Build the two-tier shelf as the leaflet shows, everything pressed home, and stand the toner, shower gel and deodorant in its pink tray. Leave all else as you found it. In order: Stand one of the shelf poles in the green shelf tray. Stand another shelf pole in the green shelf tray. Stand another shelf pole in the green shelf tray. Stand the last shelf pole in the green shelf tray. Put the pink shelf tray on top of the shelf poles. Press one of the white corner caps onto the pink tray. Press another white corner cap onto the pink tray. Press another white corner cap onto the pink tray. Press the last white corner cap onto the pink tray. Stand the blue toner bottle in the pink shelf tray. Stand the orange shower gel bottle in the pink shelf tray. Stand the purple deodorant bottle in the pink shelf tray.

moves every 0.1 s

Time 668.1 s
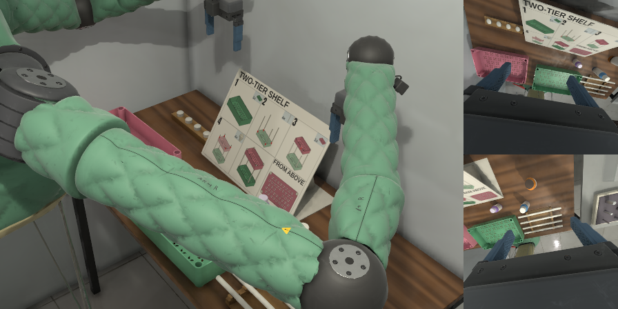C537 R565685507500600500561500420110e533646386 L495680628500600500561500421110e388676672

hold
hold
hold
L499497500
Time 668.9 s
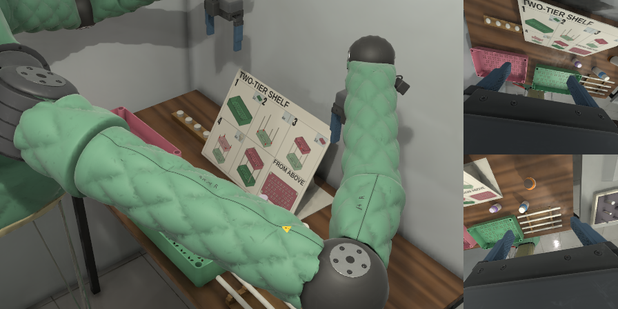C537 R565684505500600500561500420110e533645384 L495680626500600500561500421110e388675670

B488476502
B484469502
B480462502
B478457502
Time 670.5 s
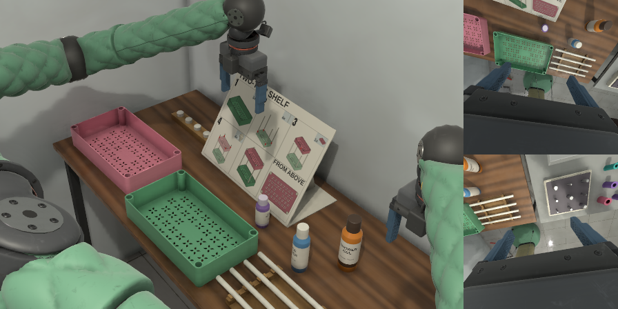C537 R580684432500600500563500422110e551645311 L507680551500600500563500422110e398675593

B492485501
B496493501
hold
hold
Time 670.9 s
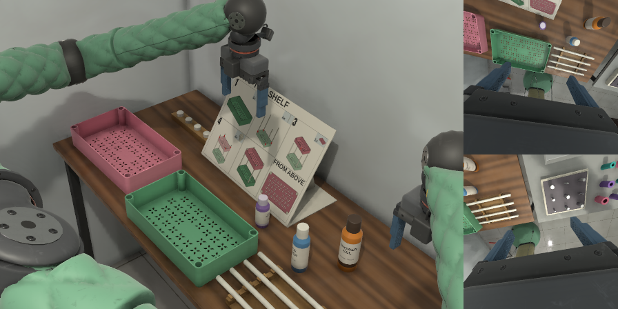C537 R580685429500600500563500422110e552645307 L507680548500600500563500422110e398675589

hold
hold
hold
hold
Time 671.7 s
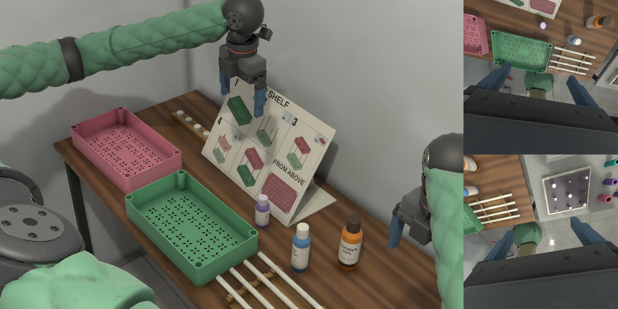C537 R579686430497600502561503421110e552645307 L505681549500600500559500420110e397674590

R482515505505510510460 L474501516500514496500e462469521
R479518506506512512500 L469501519499517496500e455465521
R478519507507513513500 L466501522499519496500e451469518
R479518507507514513460 L467502521499520496500e455483511
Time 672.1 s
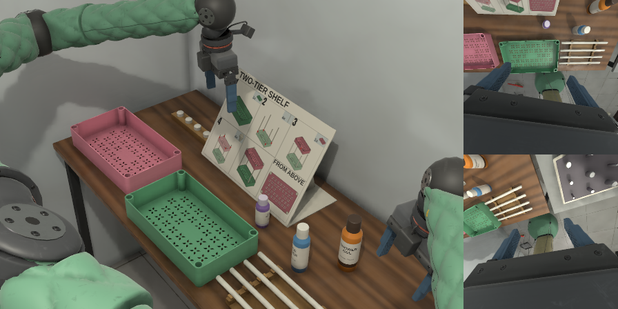C537 R571694432481597512544520412076e549647304 L493682557506600499538497407110e377660599

R481516508507514513460 L468503521499519496500e457494506
R481514508506514513464 L468503521499519496500
R481512509506514513500 L467502522499519496500
R481511509506514514500 L466503521499520496500
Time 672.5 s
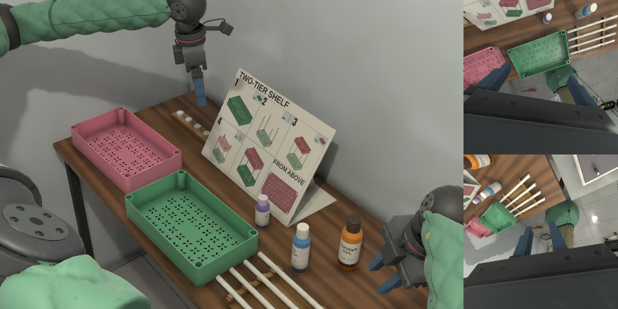C537 R563700436467591526520534408033e547649300 L480683566511599495510494401110e357658600

R482509509505514514500 L466503521500519496500
R483507509504514513500 L467502521500519495500
R483506510504515513500 L466503521499519496500
R484505510504515514500 L466503521499519496500
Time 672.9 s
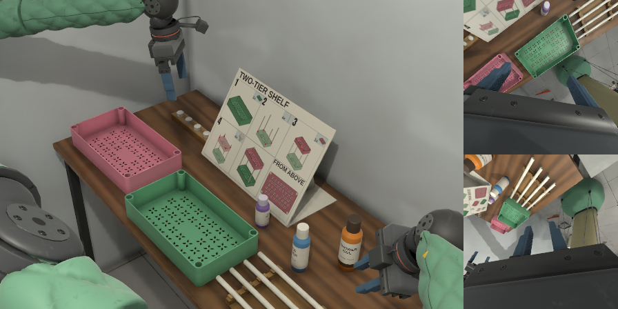C537 R557704440457582539494540409033e545651297 L467685574515598491482494402110e338655599

R486504510504514514500 L467503521499519496500
R487503510504514514500 L467502521500520496500
R487503510503515513500 L466503521500520496500
R488502510503515513500 L467502520500519496500
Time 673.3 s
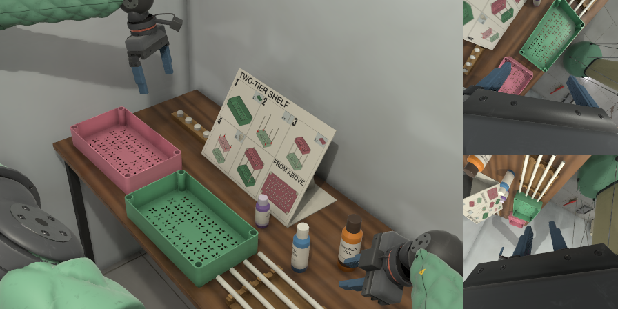C537 R552706444452570552467540415033e543652295 L453686583518597486455495411110e320650596

R489501510503514514500 L467503520499519496500
R491500510503514514500 L467503520499519496500
R492500510502515514500 L466503521499519496500
R493499509502515513500 L468502519500518496500
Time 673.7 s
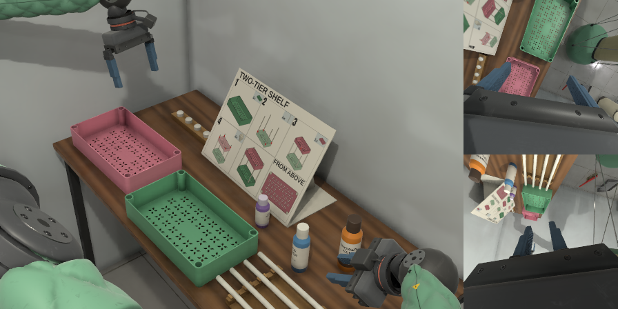C537 R548706449451559565443534426033e541653293 L440688592519596480432498427110e305645591

R494499509502515513500 L473502516500515496500
R496499510502514514500 L480501511500512497500
R497500510502514514500 L489500505
R498500510502515514500
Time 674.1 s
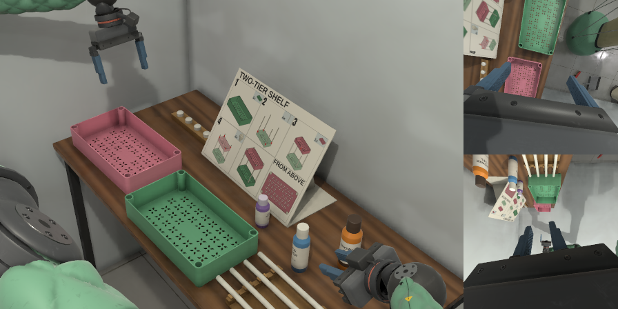C537 R547707453455547576423522440033e540655292 L433689596519595477422500437110e297641588

R498499509501515514500
R498498508501515514500 L499498499500500500500
R499498508501515513500e500503501
R500499508502515513500e501503503
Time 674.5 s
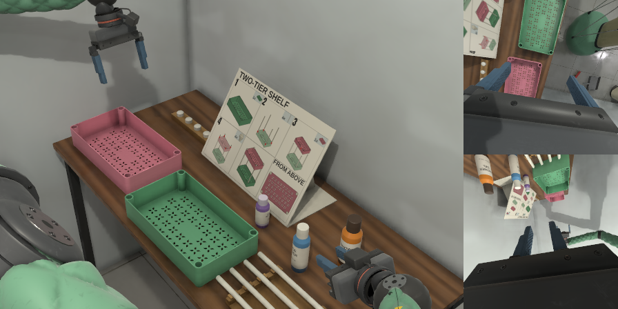C537 R546707457464539585409506459033e539655291 L433689596519595477422500437110e297640588

R501499509502515513500e501505503
R501500508501515514500
R501500508501515514500
R502500508500515513500
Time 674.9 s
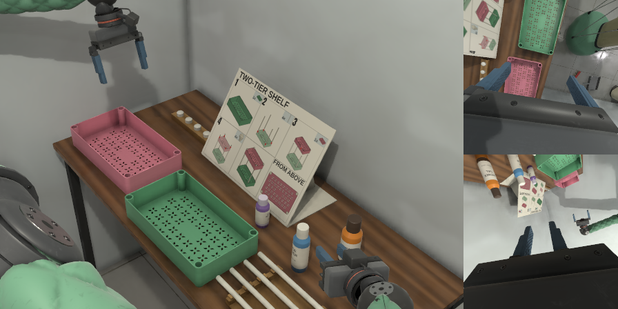C537 R547707461476531592403488479033e538656290 L433689596519595477423500437110e297640588

R502501508500515513500
R502501507500515513500
R502502507500515514500
R503501507500515513500
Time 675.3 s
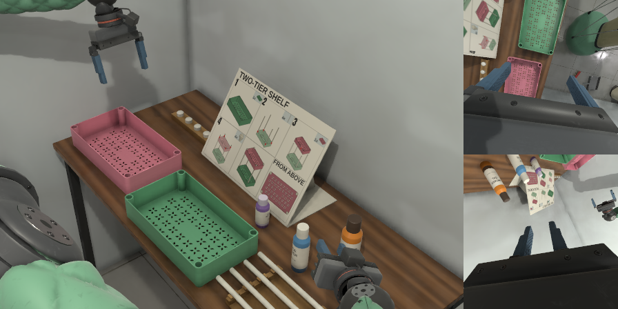C537 R548708465490529595405469500033e539656291 L433689596519595477423500437110e297640588

R502502506500514512500
R501502505500513511500
R501503505499513511500
R501504505498514512500e515487517
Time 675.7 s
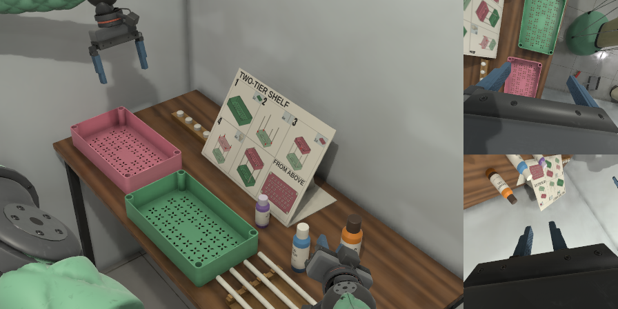C537 R549709468504529596413454517033e543652295 L433689596519595477423500437110e297640588

R501505506497515513500e514492517
R499507506497515513500e513497518
R498507506497515513500
R498507506496515513500
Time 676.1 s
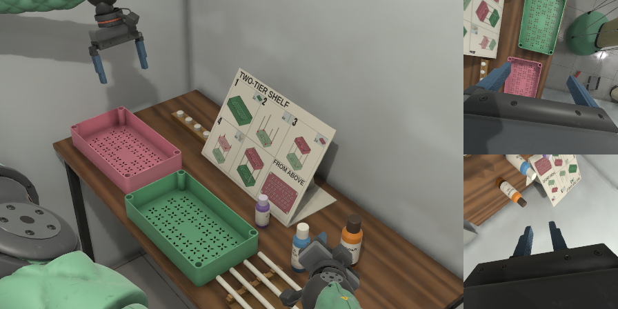C537 R549712470517534593427441535033e547650301 L433689596519595477423500437110e297640588

R497508506495514513500
R496508506495514513500
R494508506494514514500
R494509506493514513500
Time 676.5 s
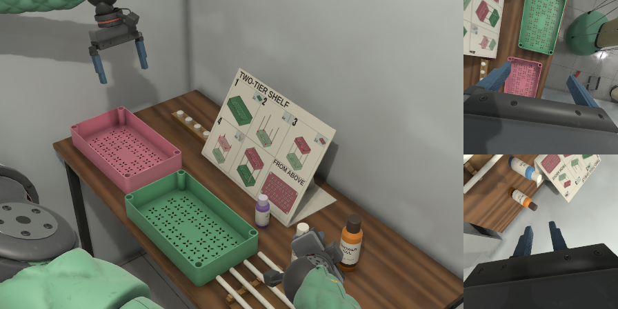C537 R547716473528547584451432554033e551651308 L432689596519595477423500437110e297640588

R494509505492513513500
R493509505492513513500
R493509504492513513500
R493510504491513513500
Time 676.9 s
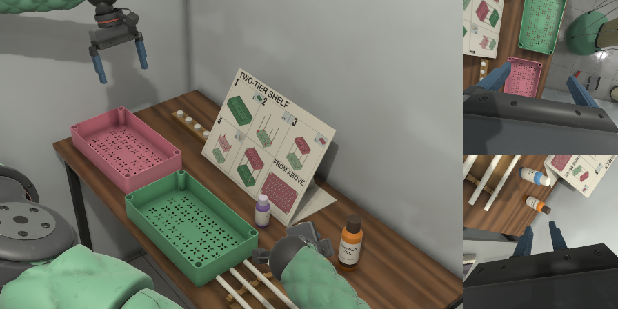C537 R545721476533561572476432569033e556652317 L432689596519595477423500437110e297640588

R494510503491512513500
R494510502491512513500
R494509501491513513500
R495508501490513512500e512498530 L500498498
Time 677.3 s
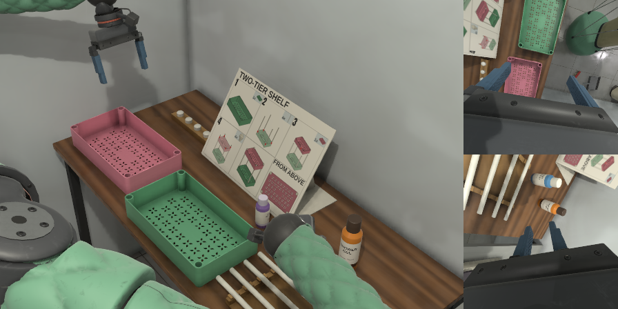C537 R542725477531576557501439580033e560653327 L432689596519595477423500437110e297640588

R495508501490513512500
R495507501490513512500
R495506500491514512500
R496505499491514511500
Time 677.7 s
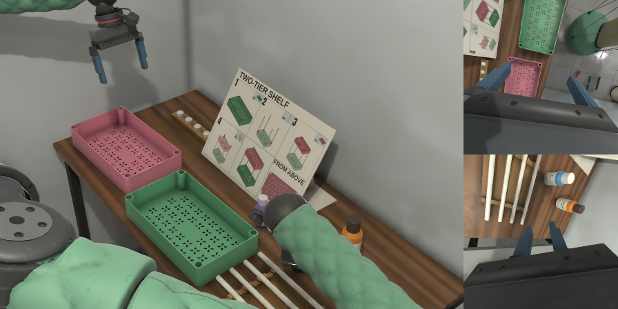C537 R541728478528586542524452584033e564653337 L433689596519595477423500437110e297640588

R495504499491514511500
R495503500491514511500
R495502500491514511500
R495501500491515510500
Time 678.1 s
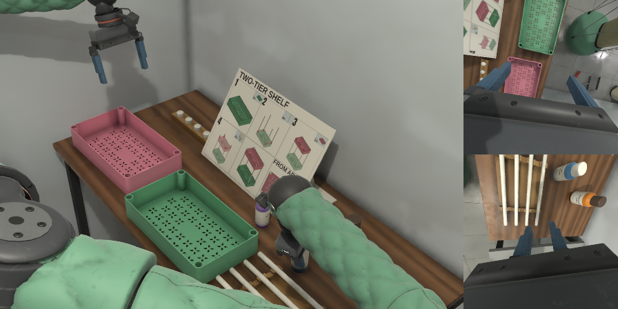C537 R539730478519595523550470581033e566654346 L433689596519595477423500437110e297640588

R495500501491515510500
R494499502491515510500
R494498502492515510500
R493497501492516510500e503500524
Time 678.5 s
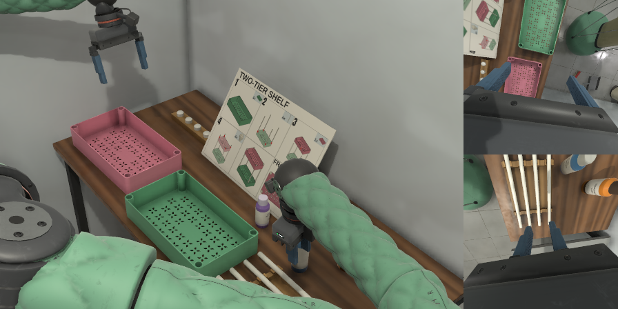C537 R536730480508599508570488570033e567655354 L433689596519595477423500437110e297640588

R494497502492514509500e503501522
R495497502494511507500
R496498500496507504500
R498498499
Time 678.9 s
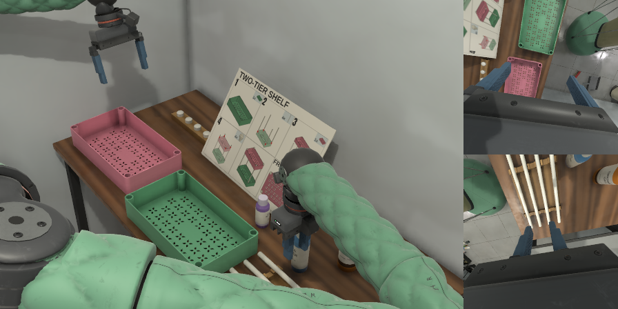C537 R534730481500600500580500561033e567655360 L433689596519595477423500437110e297640588

hold
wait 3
R500499498 L500498498
R500498497 L500497497
hold
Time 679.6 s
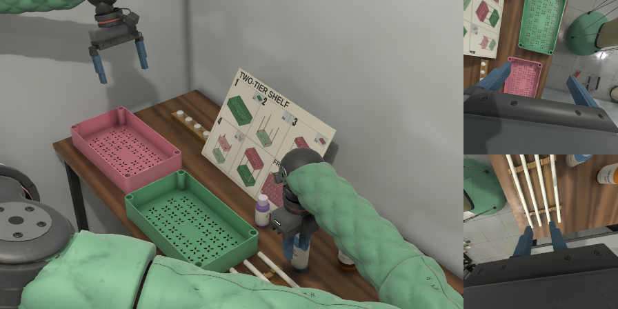C537 R534730480501600500580500561033e568655360 L433689596519595477423500437110e297640588

hold
hold
R501508506501500499500
R503518514503500497500
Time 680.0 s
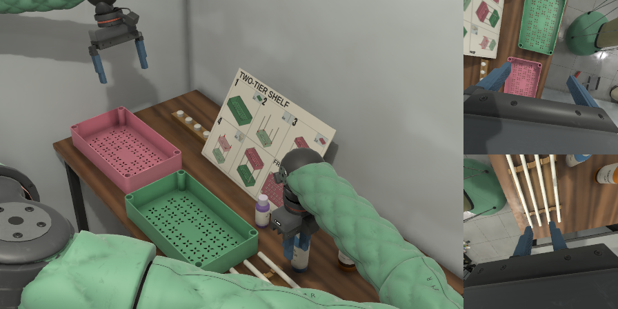C537 R535730481501600500580499561033e567655361 L433688596519595477423500437110e297640588

R504528522504500495500
R505532526505500493500
R505537529506500493500
R506538530507500493500e495521529
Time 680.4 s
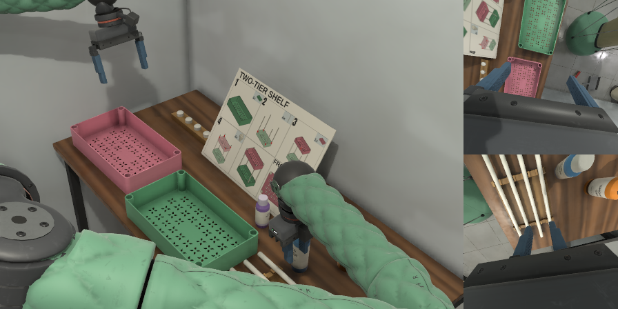C537 R537744492509599506579489560033e566663369 L433689596519595477423500437110e297640588

R505539526506500493500
R504541523505500493500
R503542516504500495500
R502543510503500497500
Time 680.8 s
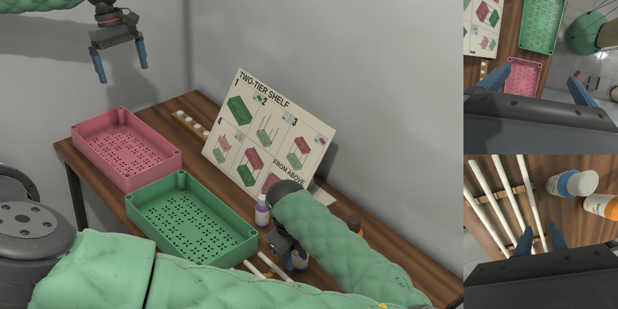C537 R538761502517598513578479559033e563672378 L433689596519595477423500437110e297640588

R501536504
R500525501e495511510
R499513499e497506507
hold
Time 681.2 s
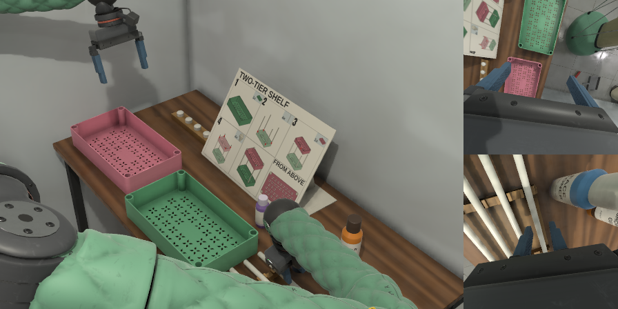C537 R539773503518597514578477559033e561678381 L433688596519595477423500437110e297640588

hold
hold
hold
R501510499
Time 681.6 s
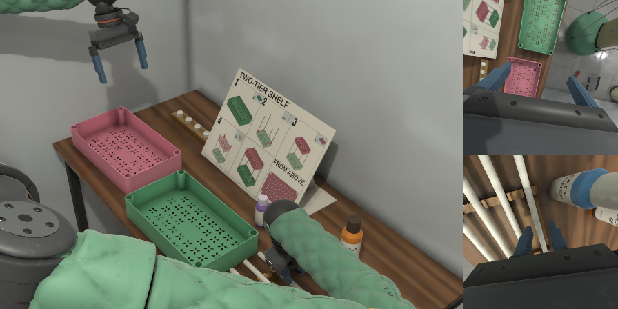C537 R539774503518597514578477559033e561678380 L433689596519595477423500437110e297640588

R501520499
R500523499
R500518499
R499509499
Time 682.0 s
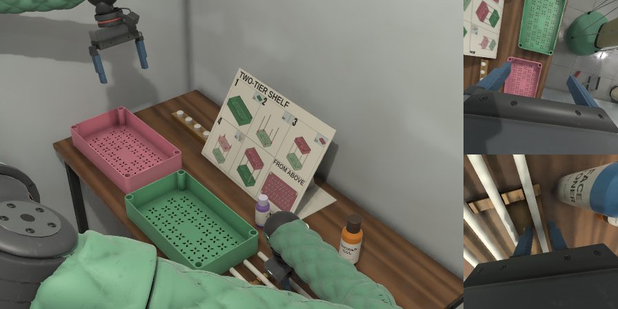C537 R539783503518597514578477559033e559682382 L433689596519595477423500437110e297640588

R500502499
hold
R500499499500500500468
hold
hold
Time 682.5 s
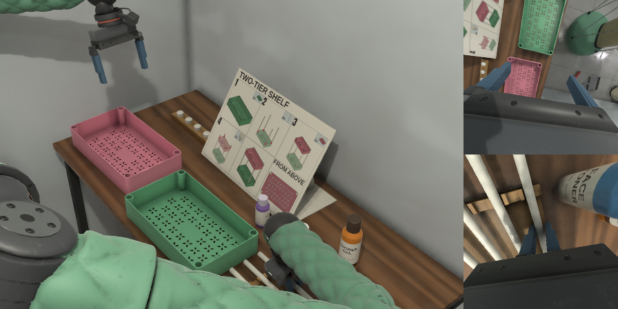C537 R539783503518597514578477559012e559683382 L433689596519595477423500437110e297640588

hold
hold
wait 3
R500484499
R500469499e506486501
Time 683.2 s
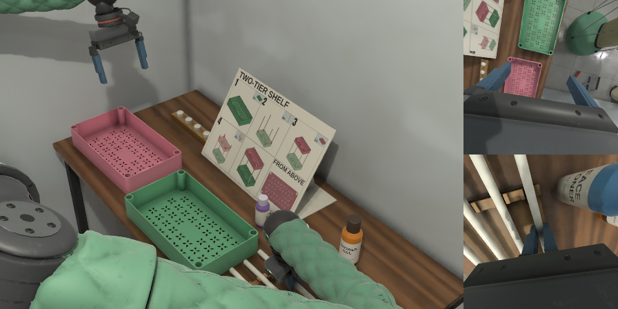C537 R539779504518597514578477559012e559682381 L433689596519595477423500437110e297640588

R500453499e509478499
R500447499500500499500e510475499
R503447501500497495500
R506454504500493491500
